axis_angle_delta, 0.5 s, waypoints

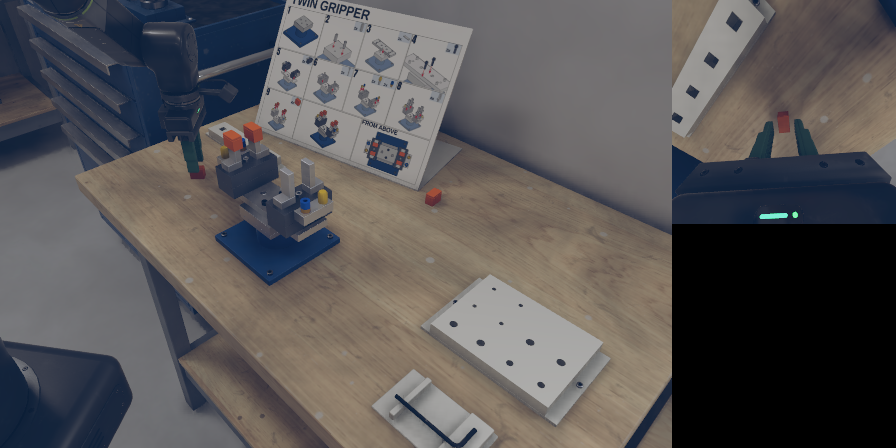R 655 -21 838, 0 0 -100, -99 -16 0, 29. Base. Camera -166 -437 1386, 77 13 -63, 16 -99 -1

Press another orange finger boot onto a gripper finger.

position: 0.0 0.0 -2.0; rotation: 0.14 -0.55 0.82 0.1
base: 0.0 0.0 0.0
